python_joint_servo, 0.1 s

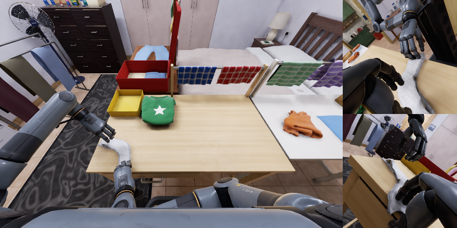R joints 21 2 -99 97 -36 -85 89, 260 220 791, 28 15 -95, 89 33 31, 41, tips 17 19 123, 26 75 124, 6 77 125, -15 76 121. L joints 8 60 -5 101 105 -101 -90, 421 344 863, -4 -9 -99, 38 92 -10, 45, tips 17 -16 123, 26 -78 125, 6 -78 124, -15 -78 121. Torso joints 649. Base. Head 0 50. Camera 127 0 1400, 64 0 -77, 0 -100 0
right.servo_j([0.375, 0.039, -1.733, 1.687, -0.621, -1.476, 1.557])
right.gripper.move(0.041)
right.move_thumb(0.017, 0.019, 0.123)
right.move_index(0.026, 0.075, 0.124)
right.move_middle(0.006, 0.077, 0.125)
right.move_ring(-0.015, 0.076, 0.121)
left.servo_j([0.137, 1.050, -0.092, 1.765, 1.830, -1.767, -1.570])
left.gripper.move(0.045)
left.move_thumb(0.017, -0.016, 0.123)
left.move_index(0.026, -0.078, 0.125)
left.move_middle(0.006, -0.078, 0.124)
left.move_ring(-0.015, -0.078, 0.121)
torso.move(0.649)
base.move(0.000, 0.000, 0.000)
head.move(-0.001, 0.872)

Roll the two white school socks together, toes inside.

right.servo_j([0.385, 0.053, -1.794, 1.624, -0.764, -1.455, 1.671])
right.gripper.move(0.044)
right.move_thumb(0.017, 0.017, 0.123)
right.move_index(0.026, 0.077, 0.124)
right.move_middle(0.006, 0.078, 0.125)
right.move_ring(-0.015, 0.077, 0.121)
